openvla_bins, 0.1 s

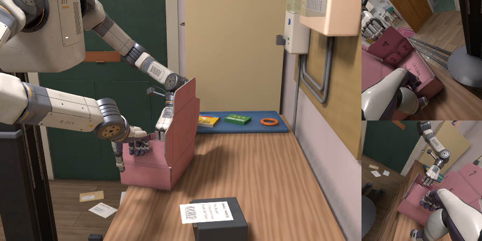R -147 107 1033, 2 85 52, 32 -50 81, 60, tips 15 10 125, 22 85 125, 4 85 126, -12 84 122, -28 86 109. L -54 89 1322, 6 92 39, 38 -38 84, 3, tips 17 -37 124, 21 -55 124, 4 -55 123, -12 -54 120, -27 -56 109. Base. Camera 1331, -2 -94 -34

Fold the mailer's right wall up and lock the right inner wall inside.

129 127 132 129 129 124 160 128 128 128 128 128 128 128 128 128 128 128 128 128 128 128 128 128 128 128 128 128 0 128 128 128 128 128 128 128 128 128 128 128 128 128 128 128 128 128 128
